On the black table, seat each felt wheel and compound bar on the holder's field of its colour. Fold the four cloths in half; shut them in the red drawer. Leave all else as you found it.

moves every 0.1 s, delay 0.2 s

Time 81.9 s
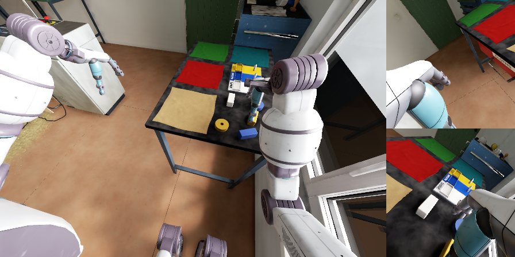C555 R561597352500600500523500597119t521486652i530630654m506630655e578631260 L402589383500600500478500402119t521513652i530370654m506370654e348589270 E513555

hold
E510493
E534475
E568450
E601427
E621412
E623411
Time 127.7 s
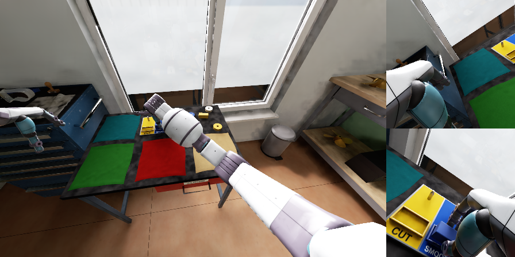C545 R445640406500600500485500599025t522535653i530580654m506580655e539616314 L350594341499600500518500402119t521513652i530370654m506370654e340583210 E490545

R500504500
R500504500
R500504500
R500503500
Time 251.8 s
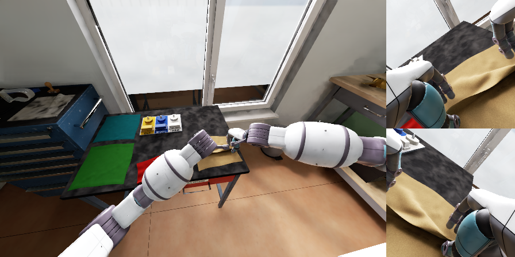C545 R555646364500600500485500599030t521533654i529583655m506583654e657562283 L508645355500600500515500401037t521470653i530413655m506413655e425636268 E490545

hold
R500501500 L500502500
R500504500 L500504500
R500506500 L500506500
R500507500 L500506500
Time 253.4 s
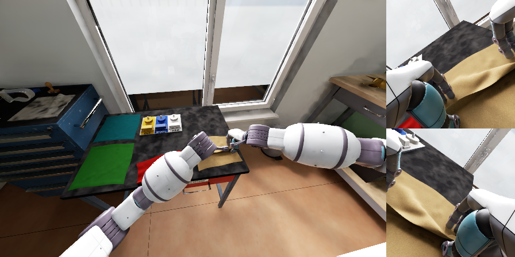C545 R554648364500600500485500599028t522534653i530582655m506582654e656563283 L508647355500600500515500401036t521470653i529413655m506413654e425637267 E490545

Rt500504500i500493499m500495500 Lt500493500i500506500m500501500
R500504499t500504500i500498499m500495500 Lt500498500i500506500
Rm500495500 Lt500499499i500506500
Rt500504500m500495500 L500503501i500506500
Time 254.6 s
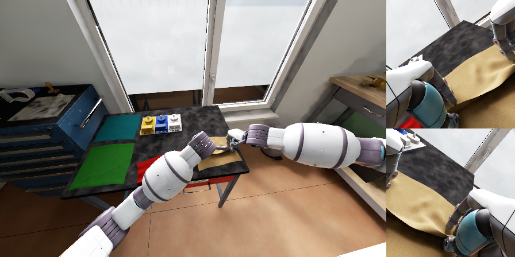C545 R554648364500600500485501599014t521542654i530579654m506573654e656563283 L508647355500600501515501401025t522467653i530429656m506415655e425637267 E490545

Rt503526490i500485495m501491497 Lt501479495i499515494m500508498
R500502500t502517493 Lt502473492i499519492m500509497
Lm500508497
L500502500t502481493i500514494m500506498
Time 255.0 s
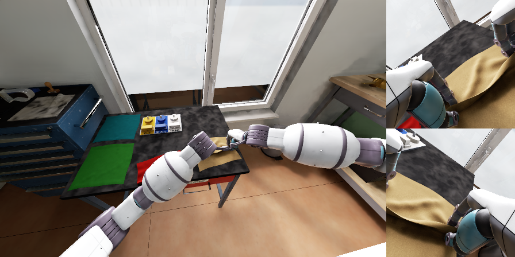C545 R554648364500600500485500599000t522553650i530572652m506567653e656563283 L508647355500600500515500401010t522458652i530438653m506418654e425637266 E490545

R500503500t502518492i499489496m500494497 Lt503481493i500515494
Ri499488496 L500503500t503481493i499516494m500503500
Lt503480493
R501504500 Li499517493m500503500
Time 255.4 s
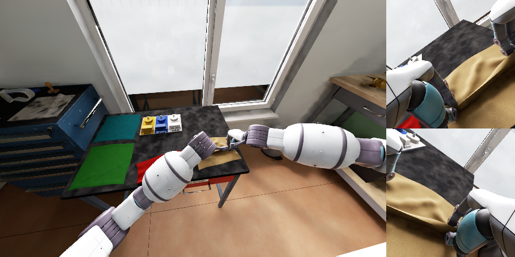C545 R554648364500600500485500599000t523553651i530572653m506567653e656563283 L508647355500600500515500401002t521455651i531439653m506427651e425637267 E490545

Lt505478493i502518493
Lm500503500
R500503500 Lt505477492i502518492
Lt505478492m500503500
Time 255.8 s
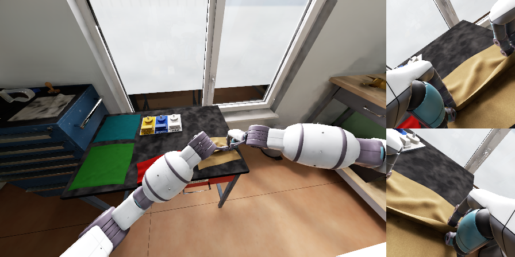C545 R554648364500600500485500599000t522553651i530572653m506566653e656563283 L508647355500600500515500401001t519455651i527439654m506429651e425637267 E490545

hold
hold
Lm501502499
hold
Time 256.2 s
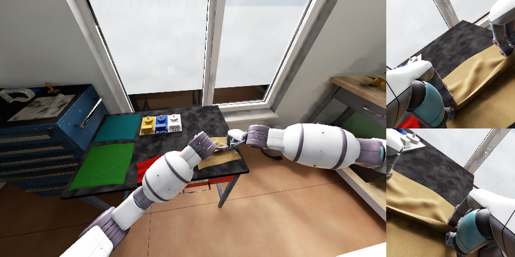C545 R554648364500600500485500599000t522553651i530572653m506566653e656563283 L509647355500600500515500401000t516452651i527438654m506432652e425637267 E490545

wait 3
R501502500 L498502501
R501500500 L498500501
R500496500 L498497502
R500491499 L498492502
R501486499 L499486502
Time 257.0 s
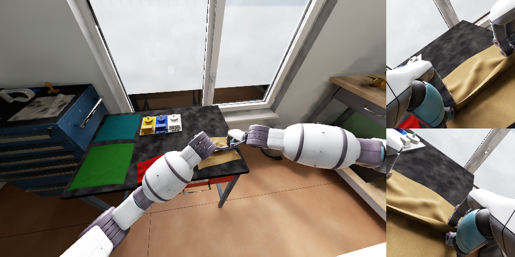C545 R554648364500600500485500599000t522553651i530572653m506566653e656563283 L509647355500600500515500401000t516452651i527438655m507432651e425637267 E490545

R501483498 L499483502
R500482498 L499483502
R500483498 L499483502
R501483499 L499482501
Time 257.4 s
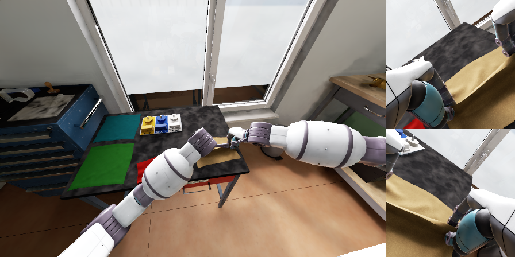C545 R555643363500600500485500599000t522553651i530572653m506566652e657561282 L508642355500600500515500401000t516452651i526437655m507432651e426636269 E490545

R501482499 L500482500
R500482499 L500483499e501493510
R500482498 L500483499500500501500
R500482498 L499482500
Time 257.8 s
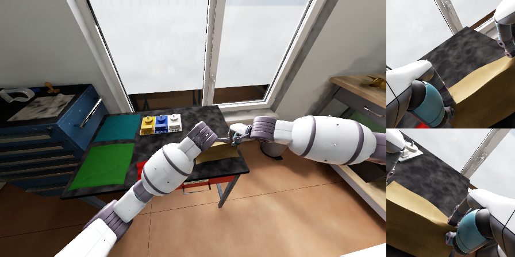C545 R555636363500600500485500599000t522553651i530572653m506566652e659558281 L508635356500600500515500401000t516452651i526437655m507432651e427634272 E490545

R500483499 L500483499
R501485499 L500485499
R501488499 L500489499
R500492499 L500492500e497494507
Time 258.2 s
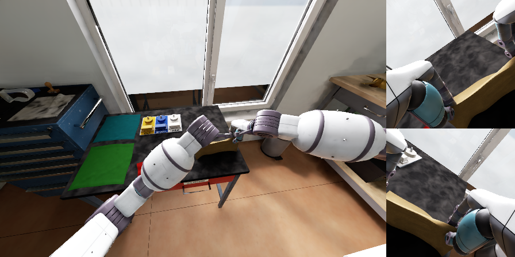C545 R555628362500600500485500599000t522553651i530572653m506566652e659556280 L508628356500600500515500401000t516452651i526437655m507432651e428632276 E490545

R500496500 L500495500e493493508
R500498501 Le494495506
hold
hold
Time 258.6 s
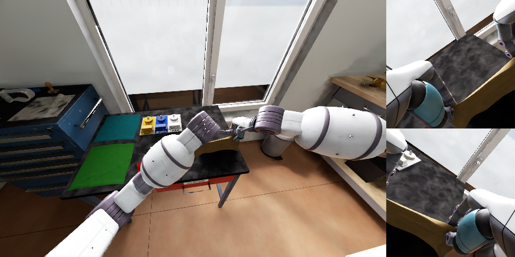C545 R555625362500600500485500599000t522553651i530572653m506566652e660555280 L508624355499600500515500401000t516452651i526437655m507432651e427630279 E490545

hold
hold
hold
hold
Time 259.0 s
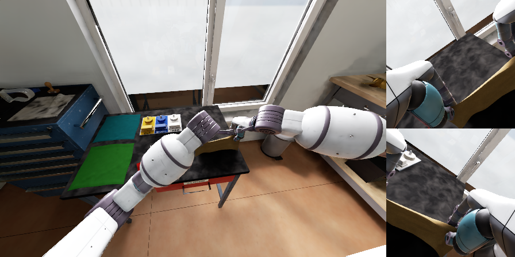C545 R555624362500600500485500599000t522553651i530572653m506566652e660555280 L508624355499600500515500401000t516452651i526437655m507432651e427629279 E490545

hold
hold
hold
hold
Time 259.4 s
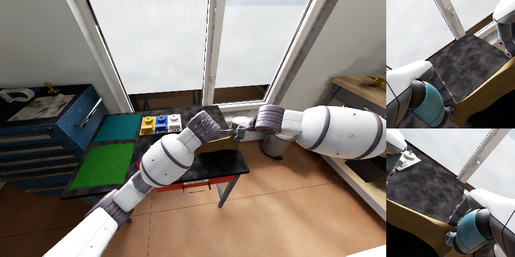C545 R555624362500600500485500599000t522553651i530572653m506566652e660555280 L508624355499600500515500401000t516452651i526437655m507432651e427629279 E490545

hold
hold
hold
hold
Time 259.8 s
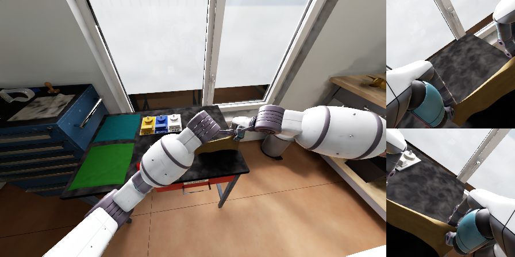C545 R555624362500600500485500599000t522553651i530572653m506566652e660555280 L508624355499600500515500401000t516452651i526437655m507432651e427629279 E490545

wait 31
R500500502 L500500501e496496503
R500500504 L500500503e492492507
R499500507 L499500508e490490509
R498501511 L498502511e490489510
R497501516 L498501516e488485514
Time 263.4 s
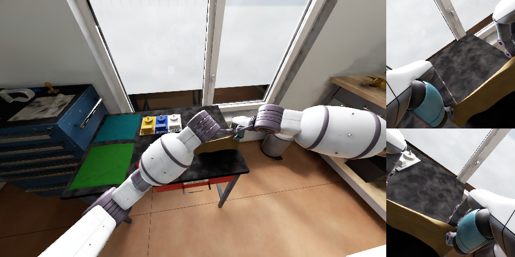C545 R555625363500600500485500599000t522553650i530572653m506566652e659555281 L508624356499600500515500401000t516452651i526437655m507432651e425628281 E490545

R497501519 L498501519e485481517
R496501521e492502513 L498501521500500499500e484478518
R497500521 L498501521e485478517
R496501521 L497501521e491483513
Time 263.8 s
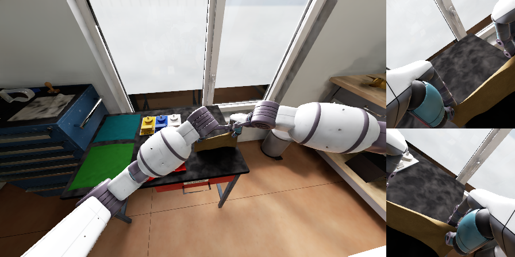C545 R553625370500600499485501599000t522553650i530572653m506566652e657556284 L507624363499600500515500401000t516452651i526437655m507432651e421621286 E490545

R497503520 L497502521
R497503520 L498503520
R497503520 L498504520
R497504520 L497504520
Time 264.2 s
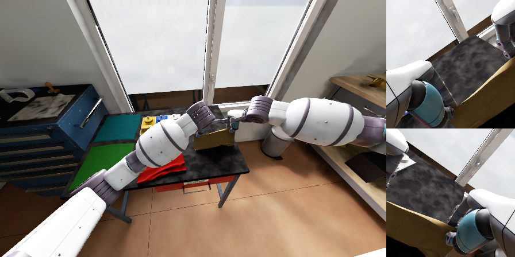C545 R552626378500600499485501599000t522553650i530572653m506566652e654558289 L506625372500600500515500401000t516451651i526437655m507432651e417615292 E490545

R497505520 L497505520
R498506520 L497506520
R497507520 L497507520e500495505
R497508519 L497508519
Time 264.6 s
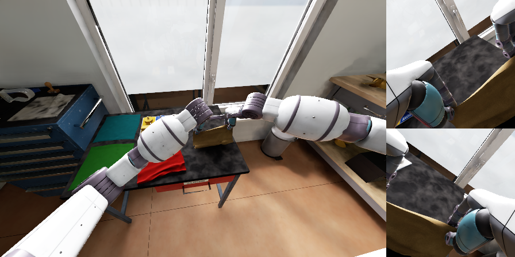C545 R551627386500600499485501599000t522553650i530572653m506566652e650560294 L505627380500600500515500401000t516451651i526437655m507432651e418613293 E490545

R497509519 L497509518
R498509518e491503510 L498509518
R498510518 L498509518
R497510517 L498510518
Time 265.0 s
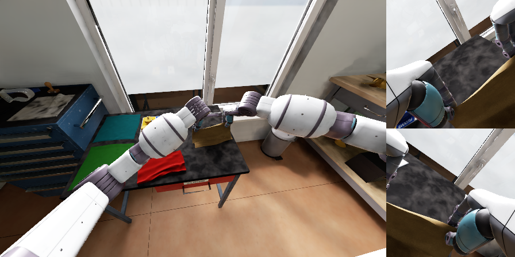C545 R549631394500600499485501599000t522553650i530572653m506566652e646563298 L504630387500600500515500401000t516451651i526437655m507432651e419611295 E490545

R497512517 L497512517
R498512517 L497512517
R498513517 L497512516
R498513516 L498513516
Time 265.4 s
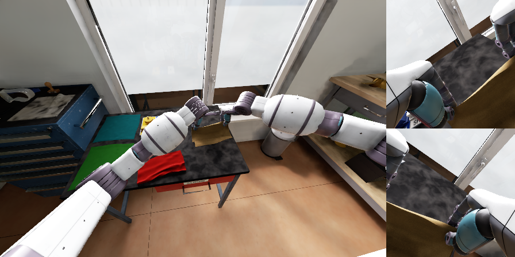C545 R548635402500600499485501599000t522553650i530572653m506566652e642565302 L503635395500600499515500401000t516451651i526437655m507432651e421611296 E490545

R498513515 L498514515
R498514515 L498514515
R498514515 L498514514e502498503
R498512512e492504507 L498512512
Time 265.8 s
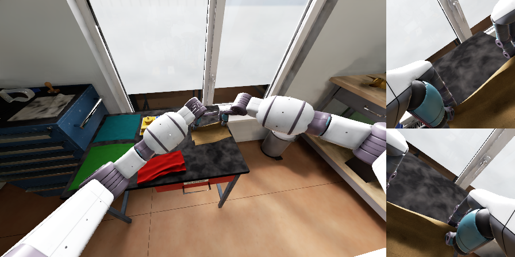C545 R548641408500600499485501599000t522553650i530572653m506566652e638568306 L502640401500600499515500401000t516452651i526437655m507432651e423611297 E490545

R499510509e494502505 L497510509
R499506506 L499507506
R500504503 L499504503
R500502502 L500502501
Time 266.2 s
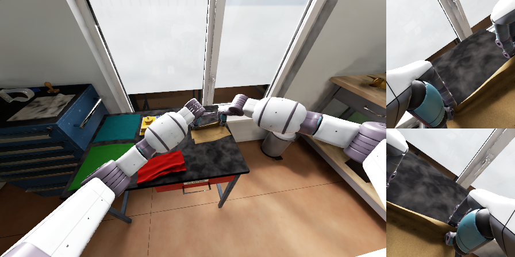C545 R547645413500600499485501599000t522553650i530572653m506566652e634570308 L501645406500600500515500401000t516452651i526437655m507432651e424610298 E490545

R500501501
hold
hold
hold
hold
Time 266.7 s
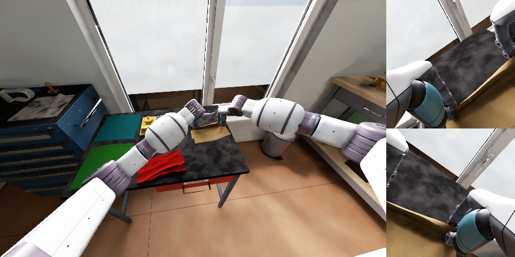C545 R547646414500600500485500599000t522553650i530572653m506566652e633571309 L501646407500600500515500401000t516452651i526437655m507432651e425610298 E490545

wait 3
R500499500 L500499499
R501498499 L500497499
R501495498 L500494497
R501493496 L501491495
R500489495 L502487493
R501488494 L502484492
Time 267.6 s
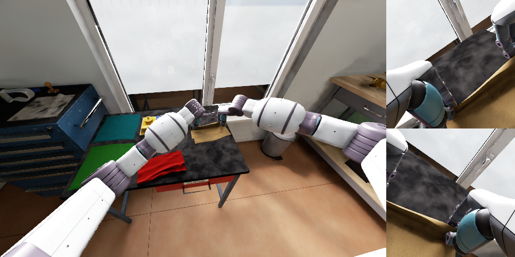C545 R547645413500600500485500599000t522553650i530572653m506566652e634571309 L501644406500600500515500401000t516452651i526437655m507432651e424610298 E490545

R501487494 L502483491
R501488493 L502484489
R501487493 L503485488
R502488492 L503486487
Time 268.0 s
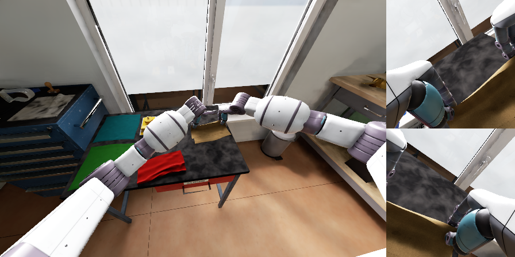C545 R547641411500600500485500599000t522553650i530572653m506566652e636569307 L502638403500600500515500401000t516452651i526437655m507432651e423609298 E490545

R502489491 L503487486
R502490490 L503487486
R502490489 L503488485e496497501
R502491489 L503488485
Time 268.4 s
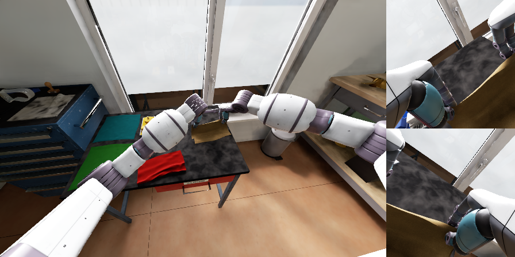C545 R548636408500600500485500599000t522553650i530572653m506566652e639567305 L503633398500600501515501401000t516452651i526437655m507432651e422610298 E490545

R501492488 L502489484
R502493488 L502491484
R503494487e507494494 L502493483
R503495487e507493494 L503494482
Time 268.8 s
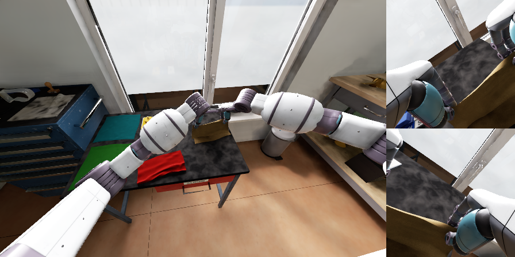C545 R549632403500600500485500599000t522553650i530572653m506566652e641565303 L504628391500600501515501401000t516452651i526437655m507432651e420609297 E490545

R502496486e508493493 L504496481
R502497487 L503496482
R502498489 L502498484
R502498491 L502498488
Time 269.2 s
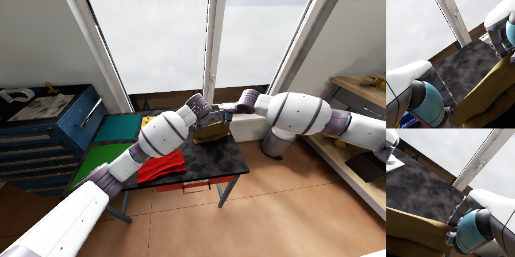C545 R550630398500600500485500599000t522553650i530572653m506566652e645563300 L505625384500600501515501401000t516452651i526437655m507432651e419611296 E490545

R501499494 L502499491
R501499497 L501499495
R501500499
hold
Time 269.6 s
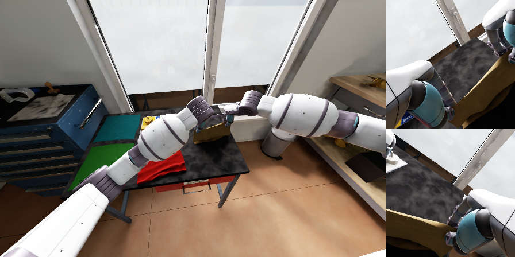C545 R550629394500600500485500599000t522553650i530572653m506566652e647562298 L506624379500600500515500401000t516452651i526437655m507432651e419612294 E490545

hold
hold
hold
hold
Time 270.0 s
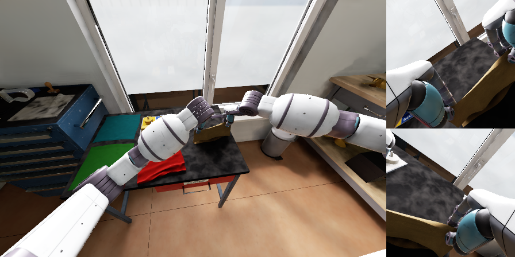C545 R550629393500600500485500599000t522553650i530572653m506566652e647562298 L506624378500600500515500401000t516452651i526437655m507432651e419612294 E490545

hold
hold
hold
hold
